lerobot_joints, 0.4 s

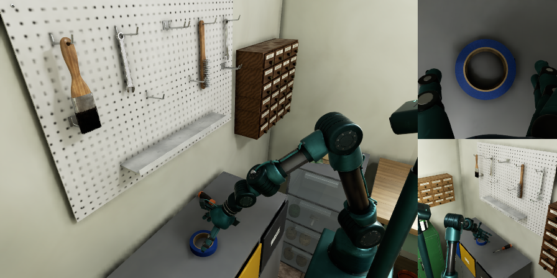R joints -39 18 117 7 10 95, 510 351 78, 51 27 -82, 51 -86 4, 126, tips 0 -74 145, 35 103 129, 12 71 147, -12 71 147, -35 103 129. Camera 65 928 878, 52 -71 -47, -82 -58 -3
{"j1.pos": -39.2, "j2.pos": 18.4, "j3.pos": 116.8, "j4.pos": 6.6, "j5.pos": 10.1, "j6.pos": 94.6, "grip.pos": 100, "thumb_x.pos": 0.0, "thumb_y.pos": -74.1, "thumb_z.pos": 145.0, "index_x.pos": 34.5, "index_y.pos": 103.0, "index_z.pos": 128.7, "middle_x.pos": 11.5, "middle_y.pos": 71.3, "middle_z.pos": 147.3, "ring_x.pos": -11.5, "ring_y.pos": 71.1, "ring_z.pos": 147.4, "little_x.pos": -34.5, "little_y.pos": 103.1, "little_z.pos": 128.6}

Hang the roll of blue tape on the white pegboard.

{"j1.pos": -39.0, "j2.pos": 23.5, "j3.pos": 117.0, "j4.pos": 6.3, "j5.pos": 6.3, "j6.pos": 95.0, "grip.pos": 94, "thumb_x.pos": 0.0, "thumb_y.pos": -67.2, "thumb_z.pos": 146.0, "index_x.pos": 34.5, "index_y.pos": 100.5, "index_z.pos": 131.2, "middle_x.pos": 11.5, "middle_y.pos": 65.1, "middle_z.pos": 147.7, "ring_x.pos": -11.5, "ring_y.pos": 65.4, "ring_z.pos": 147.7, "little_x.pos": -34.5, "little_y.pos": 100.1, "little_z.pos": 131.2}
